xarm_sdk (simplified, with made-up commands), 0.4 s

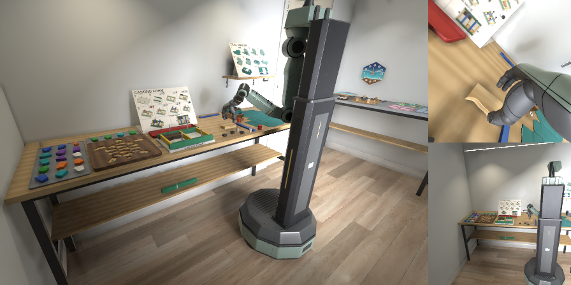R 363 236 64, 5 -13 -99, 100 8 4, 71, tips 20 11 149, 30 101 150, 9 101 150, -14 48 80. Base. Camera -779 1112 488, 77 -50 -39, -54 -84 1
arm.set_servo_cartesian([362.6, 235.8, 64.1, 177.4, 7.6, 94.0])
arm.set_gripper_position(521)
arm.move_thumb(19.7, 11.2, 148.7)
arm.move_index(30.4, 100.9, 150.1)
arm.move_middle(8.5, 100.9, 149.9)
arm.move_ring(-13.7, 48.3, 79.9)
base.move(0.0, 0.0, 0.0)

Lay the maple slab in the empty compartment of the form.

arm.set_servo_cartesian([363.3, 234.6, 53.8, 177.5, 8.0, 93.8])
arm.set_gripper_position(523)
arm.move_thumb(19.9, 10.9, 148.7)
arm.move_index(30.3, 101.1, 150.1)
arm.move_middle(8.5, 101.1, 149.9)
arm.move_ring(-13.7, 48.3, 80.0)
